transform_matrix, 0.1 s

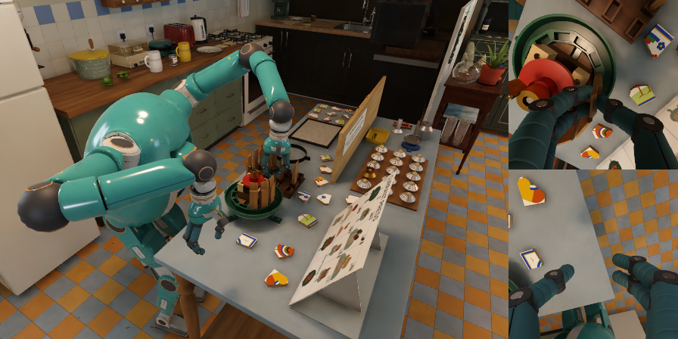R 375 -356 185, 1 0 -100, -52 -86 0, 45, tips 0 -32 145, 12 31 147, -12 31 147. L 477 9 169, -6 -2 -100, 96 26 -7, 0, tips 0 9 144, 12 -7 146, -12 -8 146. Base. Camera 622 -883 803, -19 80 -57, 97 24 1
right matrix: 0.857 -0.516 0.005 0.375 -0.516 -0.857 -0.002 -0.356 0.005 -0.001 -1.000 0.185; gripper: 0.045; thumb: 0.000 -0.032 0.145; index: 0.012 0.031 0.147; middle: -0.012 0.031 0.147
left matrix: -0.260 0.963 -0.064 0.477 0.966 0.260 -0.015 0.009 0.002 -0.066 -0.998 0.169; gripper: 0.000; thumb: 0.000 0.009 0.144; index: 0.012 -0.007 0.146; middle: -0.012 -0.008 0.146
base: 0.000 0.000 0.000

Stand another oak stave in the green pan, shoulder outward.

right thumb: 0.000 -0.031 0.145
left matrix: -0.264 0.962 -0.064 0.478 0.965 0.263 -0.015 0.009 0.002 -0.066 -0.998 0.169; thumb: 0.000 0.007 0.143; index: 0.012 -0.005 0.145; middle: -0.012 -0.006 0.145
